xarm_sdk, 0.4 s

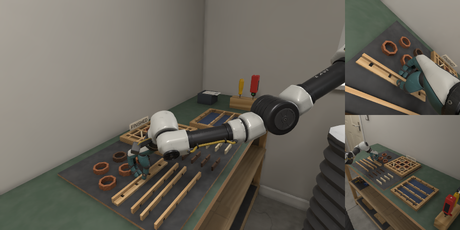R 690 -234 31, -3 2 -100, 76 -65 -3, 14, tips 16 33 124, 21 62 125, 4 62 125, -10 40 66, -21 39 60. Base. Camera 633 346 469, -9 -93 -36, -99 11 -2
arm.set_servo_cartesian([689.6, -233.6, 31.0, -178.0, 0.1, 49.6])
arm.set_gripper_position(121)
arm.move_thumb(15.5, 33.3, 123.8)
arm.move_index(20.6, 61.9, 125.5)
arm.move_middle(4.3, 62.0, 125.3)
arm.move_ring(-9.6, 40.0, 65.9)
arm.move_little(-20.7, 38.8, 59.8)
base.move(0.0, 0.0, 0.0)

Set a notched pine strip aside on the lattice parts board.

arm.set_servo_cartesian([689.7, -233.6, 31.4, -178.1, 0.0, 49.6])
arm.set_gripper_position(59)
arm.move_thumb(13.6, 37.1, 124.2)
arm.move_index(21.6, 58.9, 125.5)
arm.move_middle(4.3, 58.0, 125.3)
arm.move_ring(-9.8, 39.4, 66.0)
arm.move_little(-21.3, 38.8, 59.8)
base.move(-0.2, -0.1, 0.0)
